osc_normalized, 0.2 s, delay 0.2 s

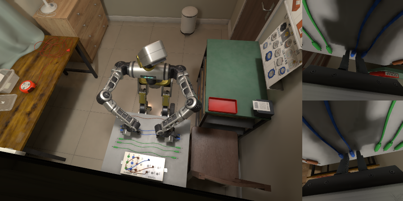R 458 -180 19, -1 -64 -77, 100 -1 0, 22. L 465 260 17, 0 64 -77, -100 1 0, 19. Base. Camera 797 219 1265, -44 -15 -88, -16 98 -9

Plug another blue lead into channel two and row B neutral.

[-0.001, 0.000, 0.006, 0.000, 0.000, 0.000, 0.99, 0.002, -0.001, 0.003, 0.000, 0.000, 0.000, 1.00, 0.000, 0.000, 0.000]
